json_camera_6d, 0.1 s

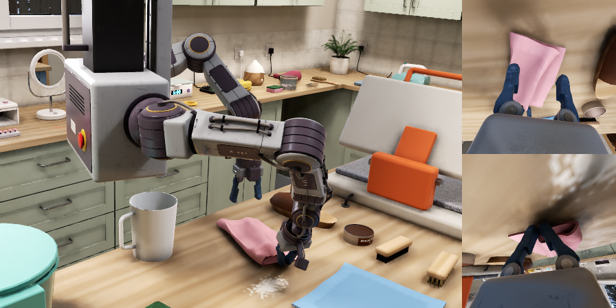R 133 257 1336, -20 73 65, -93 7 -36, 2. L 41 115 1501, -7 94 33, 91 -8 40, 60. Base. Camera 671, 6 -95 -31
{"right": {"position": [0.133, 0.257, 1.336], "rotation": [0.311, 0.679, -0.665, -0.929, 0.070, -0.363], "gripper": 0.002}, "left": {"position": [0.041, 0.115, 1.501], "rotation": [-0.400, -0.329, 0.855, 0.914, -0.075, 0.399], "gripper": 0.060}, "base": [0.000, 0.000, 0.000]}

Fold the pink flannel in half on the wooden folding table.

{"right": {"position": [0.136, 0.246, 1.334], "rotation": [0.375, 0.659, -0.652, -0.921, 0.188, -0.340], "gripper": 0.000}, "left": {"position": [0.041, 0.115, 1.501], "rotation": [-0.400, -0.329, 0.855, 0.914, -0.075, 0.399], "gripper": 0.060}, "base": [0.000, 0.000, 0.000]}
